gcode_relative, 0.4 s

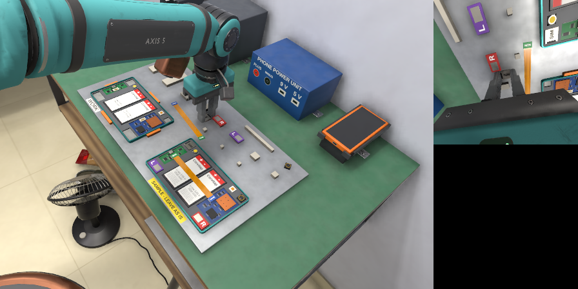R 638 334 21, 0 0 -100, -96 -28 0, 20. Camera 409 -185 561, 30 59 -75, 93 -37 8

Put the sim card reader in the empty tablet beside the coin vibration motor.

G91 G1 X-1.6 Y2.2 Z19.2 A-0.1 B0.1 C1.3 S18.5
